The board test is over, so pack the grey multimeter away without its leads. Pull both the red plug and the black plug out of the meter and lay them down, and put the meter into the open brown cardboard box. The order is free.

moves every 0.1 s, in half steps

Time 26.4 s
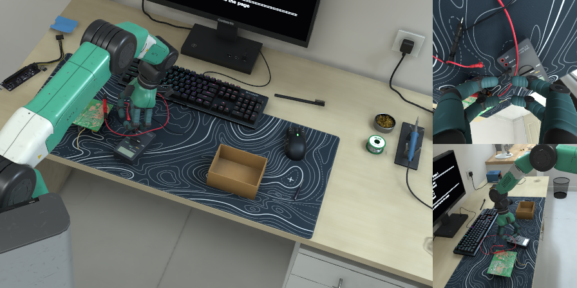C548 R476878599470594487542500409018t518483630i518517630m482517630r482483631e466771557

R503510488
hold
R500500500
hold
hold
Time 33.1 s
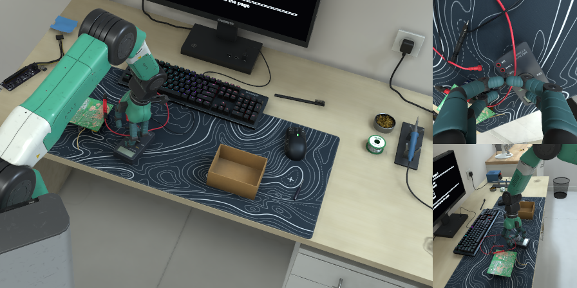C548 R476883598480597509543517412002t518491632i518510630m482545643r482479646e466761554

R503502502
R502494504502500501500
R501480510498512503500m500499503
R500468516494526506500m500495503
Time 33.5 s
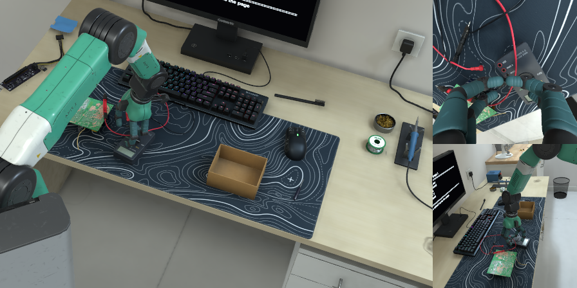C548 R476882599479597509540517410003t518491632i518509630m482551645r482479646e466760554

R498468524491542508500m500498502
R497478529489552512500
R497486533488558516500m500503500
R497494533489560519500
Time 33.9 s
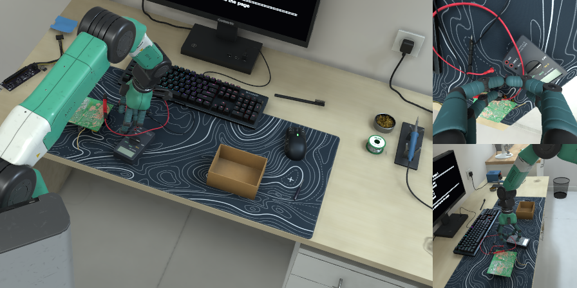C548 R475876605474596510506511401002t518491632i518509630m482548647r482479646e466760554

R498502531491558520500
R498510531493558519500
R497522529495558520500
R496532523496554519500
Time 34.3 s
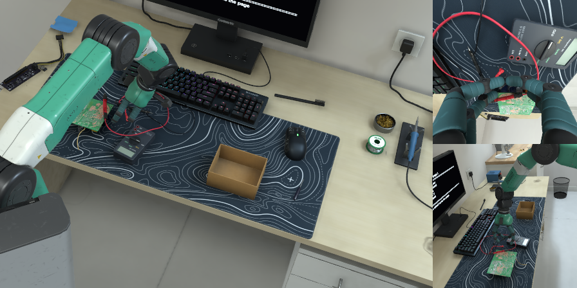C548 R474878611466593517463503407001t517492631i518509630m482549647r482479646e468766555

R498542515499538513500
R499546509500520507500
R500536504
R500524500
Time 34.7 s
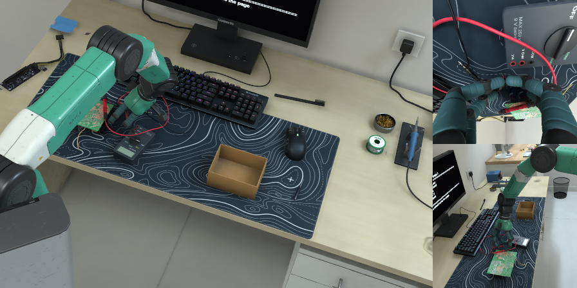C548 R474887614463590523446499416001t517493630i518509630m482549647r482479646e470774556

R500510500
hold
R500500500
hold
